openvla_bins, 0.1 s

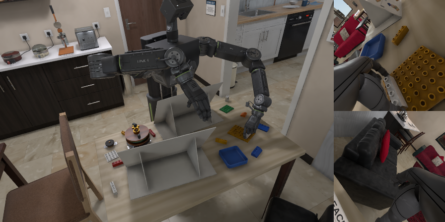R 114 -2 716, 8 82 57, 62 41 -67, 81, tips 13 -10 103, 18 89 104, 3 90 105, -11 90 102, -24 88 86. L 465 130 1134, 9 82 56, 69 -46 56, 45, tips 12 1 104, 12 -74 105, 5 -38 53, -9 -36 47, -18 -35 43. Base. Camera 817, -8 -82 -57

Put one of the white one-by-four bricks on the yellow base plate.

128 128 128 128 128 128 255 128 128 128 128 128 128 128 128 128 128 128 128 128 128 128 128 128 128 128 128 128 168 128 131 128 128 124 128 128 128 130 128 129 129 128 128 128 128 128 128
